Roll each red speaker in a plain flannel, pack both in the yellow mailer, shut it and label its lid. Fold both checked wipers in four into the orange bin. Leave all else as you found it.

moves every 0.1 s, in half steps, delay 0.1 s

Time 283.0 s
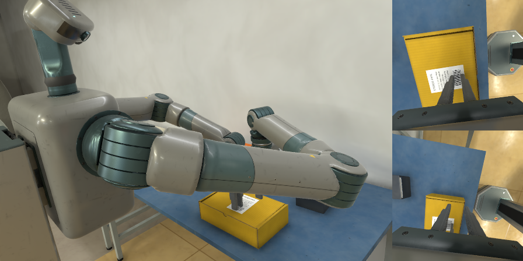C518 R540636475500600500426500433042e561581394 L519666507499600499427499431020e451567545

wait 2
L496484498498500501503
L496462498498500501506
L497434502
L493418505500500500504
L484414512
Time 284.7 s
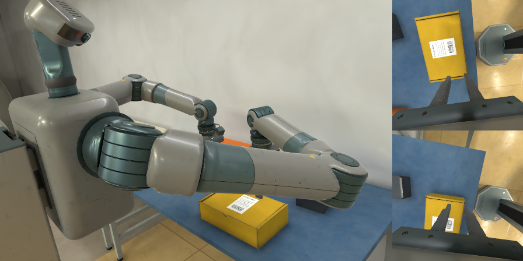C518 R540636475500600500426500433042e561582394 L496637525501600500426500432041e424547564

hold
L492496503
hold
hold
hold
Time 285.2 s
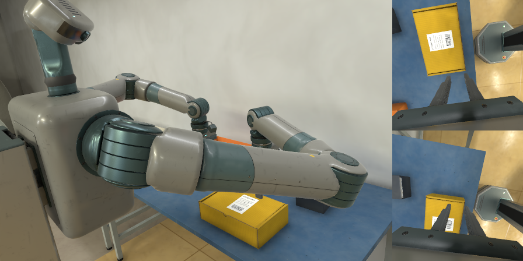C518 R540636475500600500426500433042e561581394 L491636529500600500426500432041e418545566

B500501500
B500504500
B501510500
B501515500
B502521500
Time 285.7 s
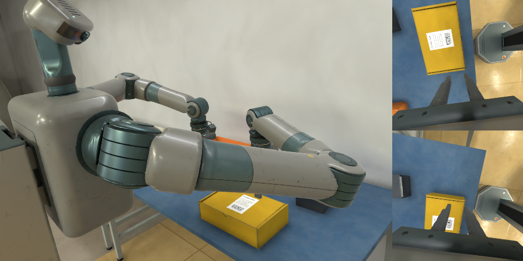C518 R538636477500600501426500433042e560581395 L490635530500600500426500432041e417545568

B502526500
B503531500
B503535500
B503540500
B503544500
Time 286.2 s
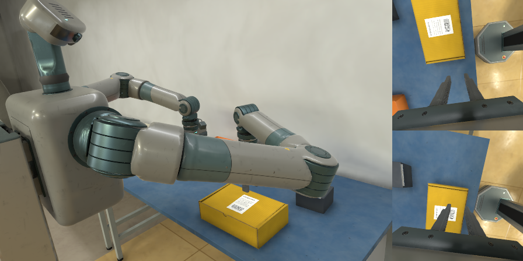C518 R529636489500600501426500433042e552581406 L481635543500600500426500432041e409545579

B504549500
B504553500
B504557500
B505560501
B505563501
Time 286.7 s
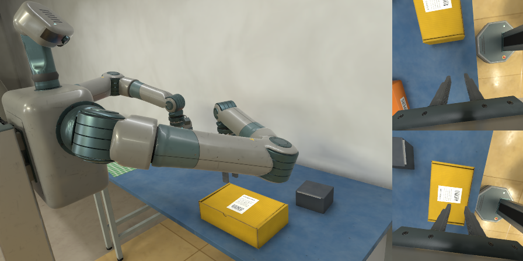C518 R513636511500600501426500433042e536581427 L464636564500600500426500432041e393545599

B505567500
B505570500
B506572500
B506573500
B506575500
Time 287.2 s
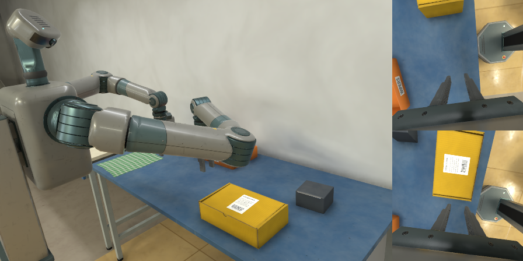C518 R492636539500600500426500433042e516581455 L443635592500600500426500432041e372545627

B506577501
B506578501
B506579500
B506579500
B507579500
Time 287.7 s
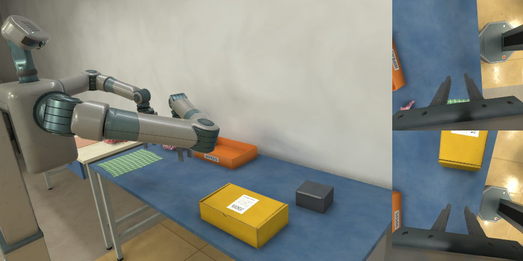C518 R468636572500600500426500432042e492581487 L419636625500600500426500432041e348545659

B507579500
B506578500
B505577500
B506575501
R498498497 L498498497 B506574500
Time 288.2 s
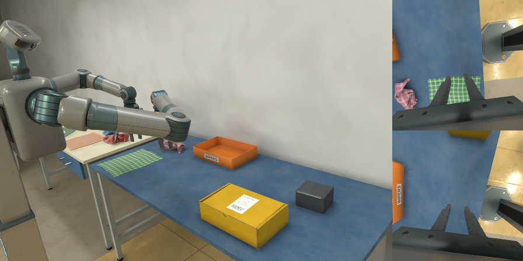C518 R443636604500600500426500432042e467581519 L394636657500600500426500432041e324545691

B506571500
B505569500
B505566501
B505563500
B505560500
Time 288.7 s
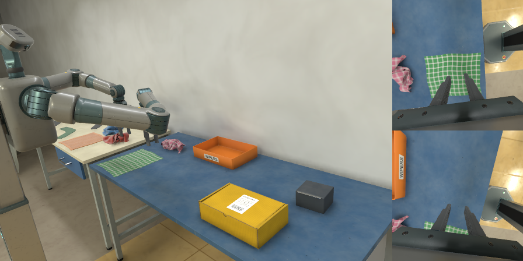C518 R422636633500600500426500432042e445581549 L373636686500600500427500432041e302545720

B504556500
B504552500
B504548500
R499498496500500500500 B504544500
B503539500
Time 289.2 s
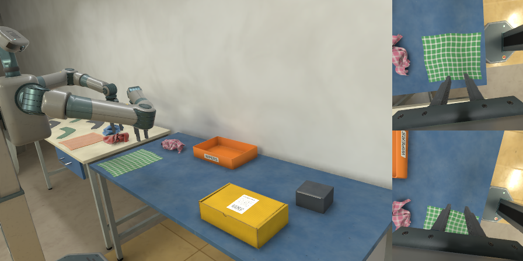C518 R405636655500600500426500432042e428581571 L356636708500600500427500432041e285545743

B503534500
B502529501
B502525501
B501520500
R500498497 B501514499
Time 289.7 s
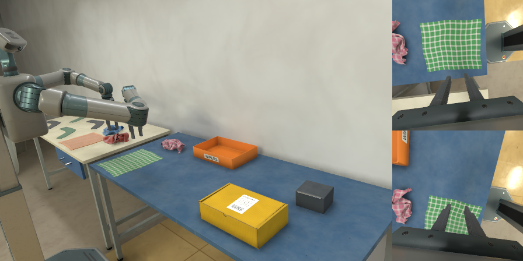C518 R395636668500600500427500432042e418581585 L346636721500600500427500432041e274545757

B501508500
B500504500
hold
hold
hold
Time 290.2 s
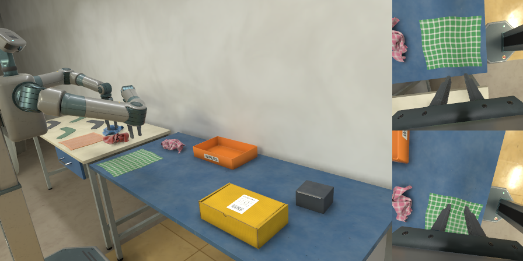C518 R394636670500600500426500432042e415581588 L345636723500600500427500432041e272545760

hold
hold
R497516502 L500516500
R493534505500502500500 L502536499500502500500
R490562507 L506562498
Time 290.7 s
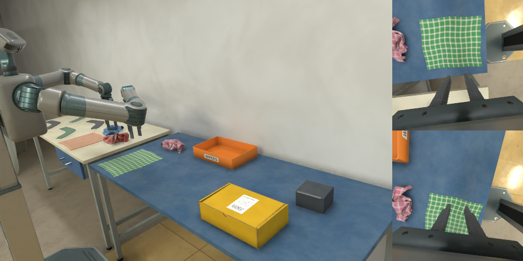C518 R393637670500600500426500432042e415581588 L345637723500600500427500432041e272545760

R490580510500504500500 L509580499500504500500
R486594512500504500500 L509594499500504500500
R486598512 L509598499500506500500e521560488
R485598513502504499500 L507600500e520560486
R486598512502506499500 L510598500500506497500e523556484
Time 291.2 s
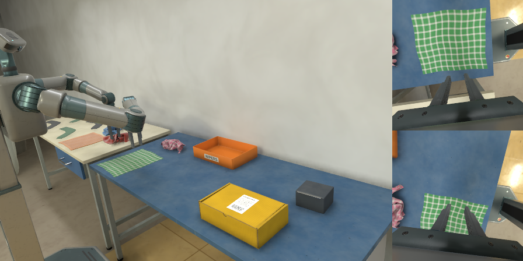C518 R391654672499600500425499434042e412589590 L347654723499600499425499434041e275555759

R486598512 L509598499
R486598512500506500500 L510598500502504499500
R488590511 L510590500502504499500
R488580511 L507582500
R490566510502502499500 L504566499502504499500
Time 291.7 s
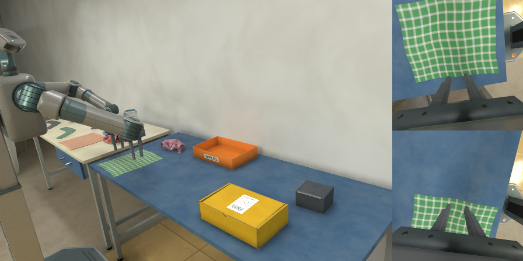C518 R389673675499600500422499437042e407599592 L349673723500600500423500437041e279567755

R492550506 L503550498
R495530503 L502530499
hold
hold
hold
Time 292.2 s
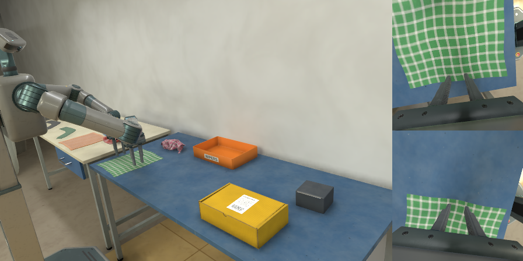C518 R388682676500600500422500437042e403604593 L350682723500600500422500438041e281574753

R499498498
hold
hold
hold
hold
R499498496
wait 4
R498504501 L499504498
R498510501 L502512499
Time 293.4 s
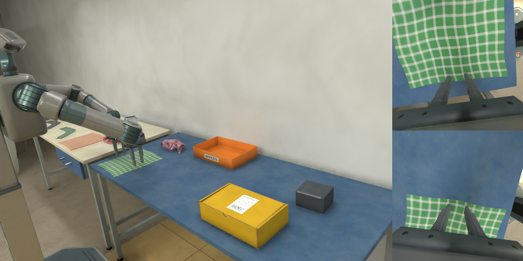C518 R388682676500600500422500437042e404604592 L350682723500600500422500438041e281574753

R498520501 L500522497
R498526501 L502528499
R500526500 L499526498
R497520500500502500500 L499520498
R499512498 L499510498
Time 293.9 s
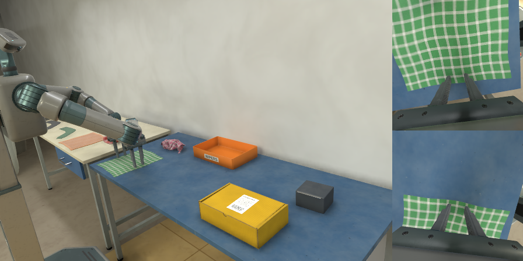C518 R388686676500600500422500437042e402606593 L350686723500600500422500438041e282577752

hold
hold
hold
hold
R499504498500500500494 L499504498499500498495
hold
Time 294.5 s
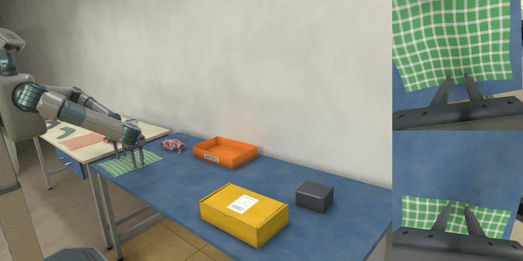C518 R388687676500600500422500438042e402606593 L350687723500600500422500438041e282577751

hold
L499504498500500500500
R499504498500500500493 L499504498500500500493
hold
hold
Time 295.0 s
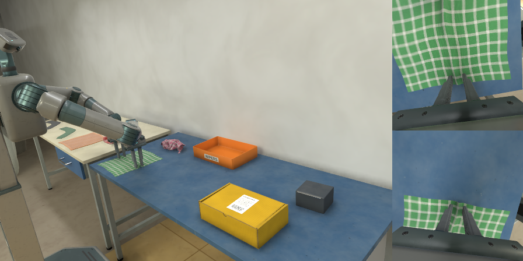C518 R388687676500600500422500438030e402606593 L350687723500600500422500438030e282577751

R499504498500500500493 L497504500500500500493
hold
L497504500
hold
R499504498500500500494 L497504500500500500494
hold
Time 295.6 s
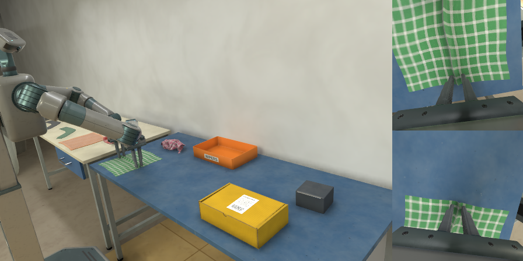C518 R388687676500600500422500438023e402606594 L350687723500600500421500438024e282577751

hold
hold
R499504498500500500493 L497504500500500500493
hold
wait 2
R499504498500500500496 L497504500500500500496
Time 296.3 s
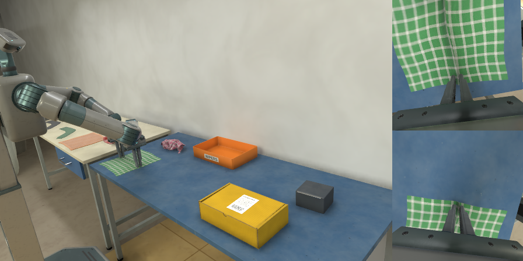C518 R388687677500600500422500438012e402606594 L350687723500600500421500438012e282577751

hold
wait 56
R500488497 L500490500500498500500
R503472500500498500500 L501474502500496500500e505480504
R507448503500498500495 L505450504500496500495
R509430506 L509430506
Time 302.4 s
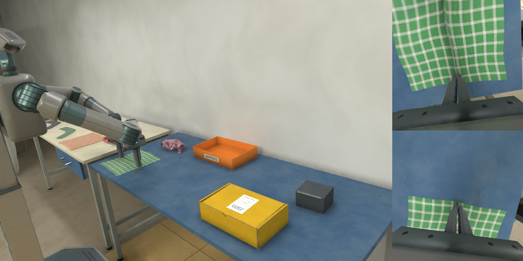C518 R388686676500600500422500438005e402606594 L350686723500600500422500438005e282577752

R513422508500498500500 L512420506
R517420510 L514420510
R519424513500498500500e519458516 L516424513
R522428517e517458517 L519428513500498500500
R526430519502498499500e517458520 L524430517
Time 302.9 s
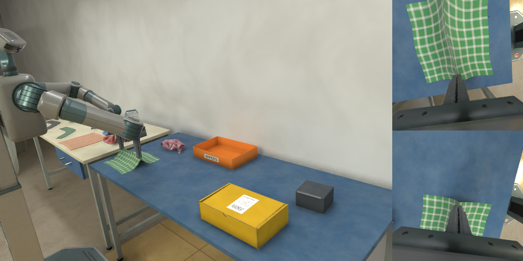C518 R391672678500600500423500437002e406599595 L353672725500600500423500437003e282568754

R531432522 L527432520502498499500
R535434524502498496500 L532434524502498496500
R538434529504498495500 L536434526504498495500
R540438533505498494500 L539438531505498494500
R546438536507498493500 L543438533507498493500e518462494
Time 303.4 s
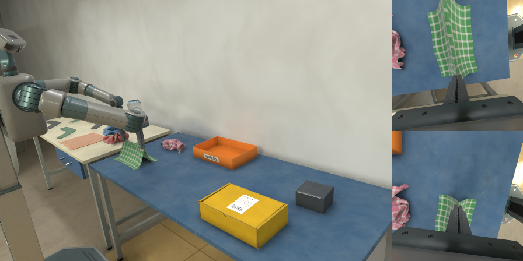C518 R398658683502600501424502436002e409591598 L359659730502600501423502436003e282560755

R552442539506498491500 L546442536507498493500
R555444542507498490500 L549444538507498490500
R553450541507498490500 L548450537507498490500
R549456538507498490500 L544456535507498490500
R540464533507498493500 L538464529507498493500
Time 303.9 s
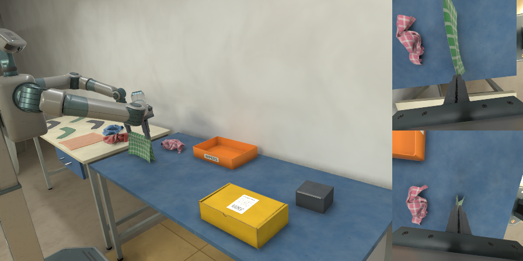C518 R408647692507600506425509435002e411584603 L368647737507600506425509435003e285553754

R532472524505498494500 L529474524505498494500
R520484515 L518484514
R510490507
L503494500502500499500
L500496500
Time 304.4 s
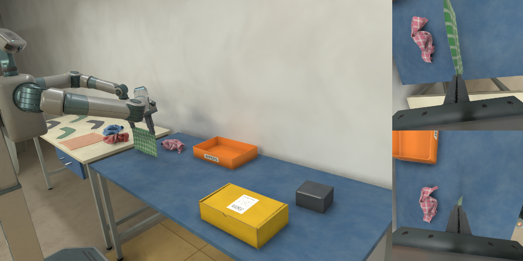C518 R414642697510599509426514434002e411581606 L374643742511599509426514434003e287551754

hold
hold
hold
hold
hold
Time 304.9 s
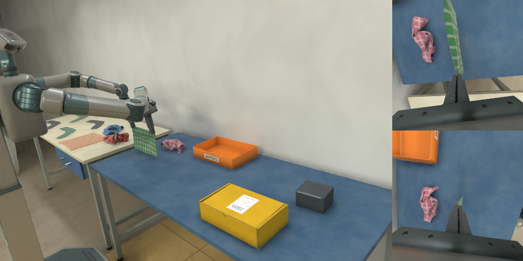C518 R414642697510599509426514434002e411581606 L374642742511599509426514434003e287551753

hold
hold
hold
hold
hold
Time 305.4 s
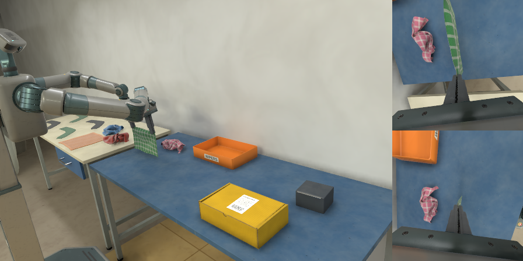C518 R414642697510599509426514434002e411581606 L374642742511599509426514434003e287551753

hold
hold
hold
hold
hold
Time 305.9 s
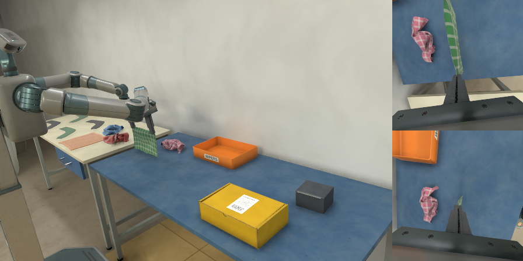C518 R414642697510599509426514434002e411581606 L374642742511599509426514434003e287551753

hold
hold
hold
hold
R493508493503500498500 L491508491502500499500
R485518486504500495500 L485518486504500495500
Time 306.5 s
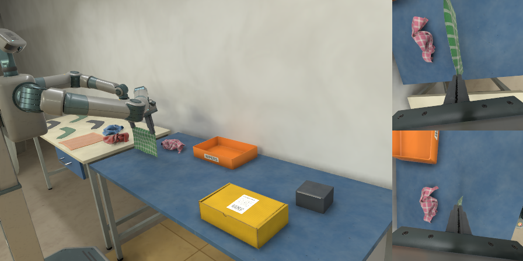C518 R414642697510599509426514434002e411581606 L374642742511599509426514434003e287551753

R474534477507500493500 L474534477507500493500
R466544470507500490500 L466544473509500489500
R460550467509500489500 L461550466509500489500
R458552466511500487500 L458552466511500487500e481526508
R458554466511500487500e495538455 L458554466511500487500
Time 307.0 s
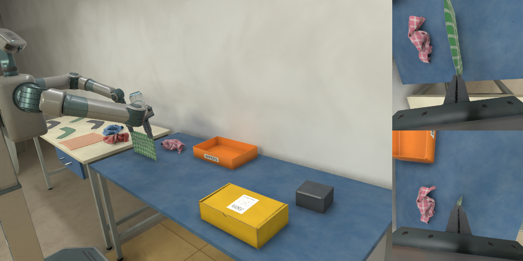C518 R410649693516598513427521435002e411586600 L370649738515598514427521435003e283554755

R458554466511500487500 L458552466511500487500
R460554465511500487500 L460554465510500486500
R458552466512500486500 L459554463510500486500
R458552466512500486500 L457552464511500485500
R457550464512500486500 L457550464512500486500
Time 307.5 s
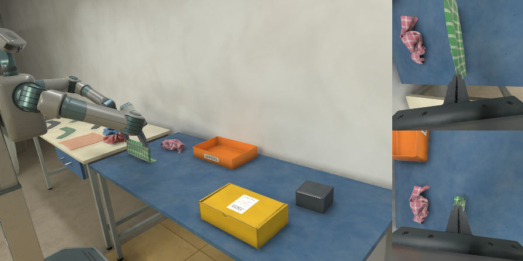C518 R402660686524595521429532437002e410594590 L362660731524595521429532437003e279561756

R456550462511500487500 L457548464512500486500
R456548462511500487500 L456548462511500487500
R456546462511500487500 L456546462511500487500
R453544462511500487500 L455544461511500487500
R452542460511500487500 L454542459511500487500
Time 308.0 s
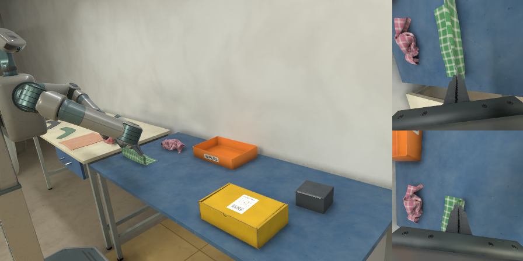C518 R394670679533590528432543441002e406603582 L354670724532590529433543440003e275572756

R452542460509500489500 L452542460509500489500
R451538459509500489500 L451540459509500489500
R451538459507500490500 L451538459507500490500e488556484
R452532460507500490500 L452534460509500491500e491550484
R456528462507500493500 L456528462507500493500
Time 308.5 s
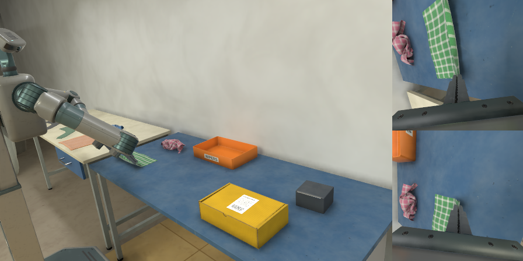C518 R385679671539585534436552444002e401612575 L345679716539585535436552443003e272584753

R464522469505500494500 L464522469505500494500
R471516476504500495500 L470516475504500495500
R482510486
L490504493
hold
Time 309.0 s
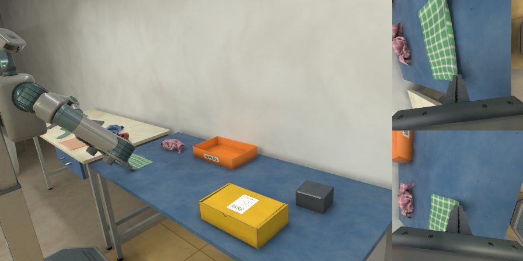C518 R378683665543582537438557446002e397617571 L338684710543582538439557445003e270592751

hold
L499498498
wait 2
R497498500
R497498500502500499514 L499498498502500499514
hold
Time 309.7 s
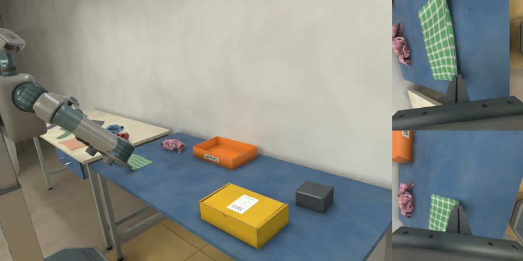C518 R378684665543582537438557446002e397618570 L338684710543582538439557445003e270592751

hold
hold
hold
hold
hold
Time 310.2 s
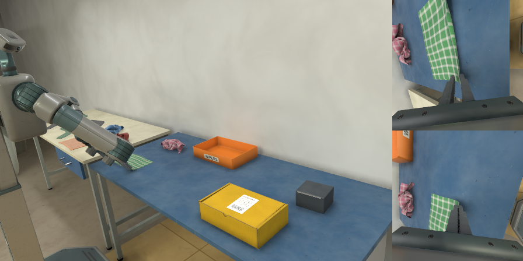C518 R377684665543582538439558446004e396618570 L338684710543582538439558446017e270593750

hold
R494490495498500501500 L492490496498500501500
R485476486 L484476487
R475458479498500504504 L474460481498500504504
R469446473496500505500e513484501 L469446473496500505500e503474510
R471446476495500506500e515482507 L475444479495502506500e505466514
